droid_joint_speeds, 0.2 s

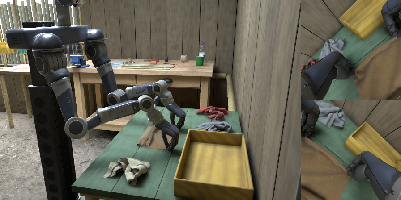R joints 23 34 -50 80 17 -69 22, 568 -101 17, -8 4 -100, 99 14 -7, 0, tips 13 40 125, 21 50 126, 4 50 126, -13 47 121, -28 49 109. L joints -6 26 -7 79 3 -72 6, 567 93 16, -7 -4 -100, -99 14 7, 0, tips 14 -39 126, 21 -51 126, 4 -46 125, -13 -47 122, -28 -49 109. Torso joints 569. Base. Camera 776 -1149 580, -26 92 -30, 97 26 -2

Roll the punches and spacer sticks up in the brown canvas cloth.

[0.01, -0.01, 0.00, 0.01, -0.01, 0.00, 0.00, 1.00, 0.000, 0.000, 0.000, 0.000, 0.000, 0.000, 0.000, 0.000, 0.000, 0.000, 0.000, 0.000, 0.000, 0.000, 0.000, 0.00, 0.00, 0.00, 0.00, 0.00, 0.00, 0.00, 1.00, 0.006, -0.057, -0.030, -0.005, 0.029, -0.013, 0.002, 0.016, -0.009, 0.000, 0.000, 0.000, 0.000, 0.000, 0.000, 0.000, 0.000, 0.000, 0.00]
